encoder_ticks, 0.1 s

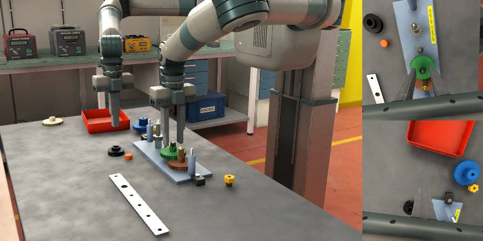R joints 93 33 -113 106 -94 68 -17, 574 -158 874, 0 0 -100, -100 0 0, 0. L joints 95 25 -117 120 81 -66 6, 475 86 875, 0 0 -100, -100 0 0, 36. Torso joints 741. Base. Camera 958 1064 1286, -44 -84 -30, -89 46 0
3104,2421,759,3249,979,2825,1855,0,3130,2331,715,3417,2965,1294,2121,36,741,0,0,2048

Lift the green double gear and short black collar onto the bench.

3104,2422,758,3249,979,2825,1855,0,3130,2331,715,3417,2965,1294,2121,36,741,0,0,2048
